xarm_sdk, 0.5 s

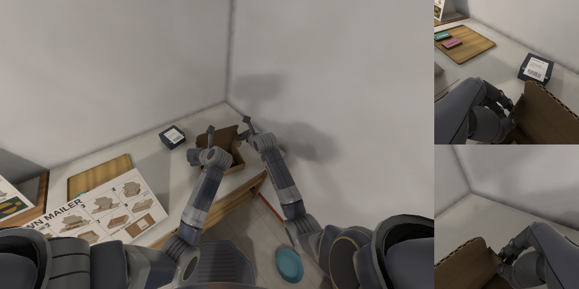R 601 -128 176, 36 57 -74, 76 -64 -12, 0, tips 16 39 124, 23 55 127, 6 53 125, -10 43 56, -22 42 51. L 523 69 173, 65 -14 -75, -6 -99 13, 0, tips 22 -44 123, 25 -62 127, 3 -54 126, -12 -47 120, -28 -50 109. Base. Camera 106 -3 726, 64 -2 -77, -3 -100 0
right.set_servo_cartesian([601.5, -128.4, 176.3, -170.6, -41.1, 43.7])
right.set_gripper_position(1)
right.move_thumb(15.7, 39.2, 124.0)
right.move_index(23.1, 55.4, 127.1)
right.move_middle(6.1, 53.2, 125.2)
right.move_ring(-10.1, 43.2, 55.9)
right.move_little(-21.8, 41.5, 51.1)
left.set_servo_cartesian([523.0, 68.6, 173.3, 170.0, -40.6, 3.2])
left.set_gripper_position(0)
left.move_thumb(22.1, -43.5, 122.6)
left.move_index(24.6, -61.7, 127.5)
left.move_middle(3.4, -53.5, 125.7)
left.move_ring(-11.7, -46.8, 119.5)
left.move_little(-27.6, -50.0, 109.4)
base.move(0.0, 0.0, 0.0)

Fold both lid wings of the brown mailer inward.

right.set_servo_cartesian([571.2, -134.3, 124.0, -187.0, -53.0, 61.0])
right.set_gripper_position(0)
right.move_thumb(19.7, 71.4, 107.9)
right.move_index(19.0, 32.7, 117.4)
right.move_middle(4.8, 37.0, 116.4)
right.move_ring(-10.2, 43.5, 55.7)
right.move_little(-21.2, 40.7, 52.0)
left.set_servo_cartesian([492.1, 49.9, 124.4, 187.3, -52.8, -15.0])
left.move_thumb(19.4, -69.5, 108.4)
left.move_index(19.3, -35.3, 116.7)
left.move_middle(4.9, -45.2, 120.8)
left.move_ring(-11.7, -46.9, 119.5)
